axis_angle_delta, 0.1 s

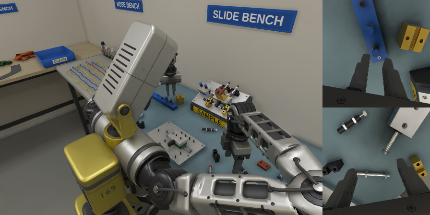R 320 -226 110, 0 1 -100, -57 -82 -1, 63. L 495 299 96, 0 0 -100, 88 -48 0, 22. Base. Camera -136 -461 659, 49 67 -55, 78 -62 -6

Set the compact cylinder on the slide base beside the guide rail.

right position: 0.4 -4.8 -0.7; rotation: -0.02 0.00 -1.00 25.3
left position: 0.0 0.0 0.0
base: 0.0 0.0 0.0
